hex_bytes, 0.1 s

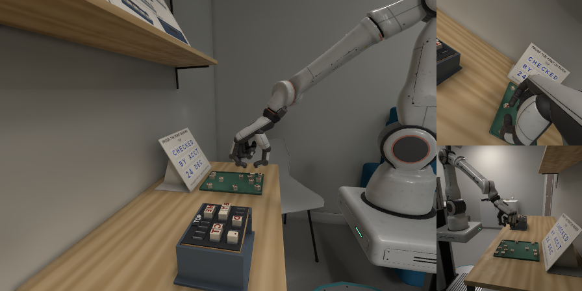R 111 273 755, 5 100 -4, -96 6 28, 9, tips 24 45 154, 25 89 157, 9 62 104, -14 57 93, -30 56 85. Base. Camera 379, -1 24 97, 100 3 0

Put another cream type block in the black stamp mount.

69A7E2868800800800EED800800800800800800800800800800800800800800800800800800
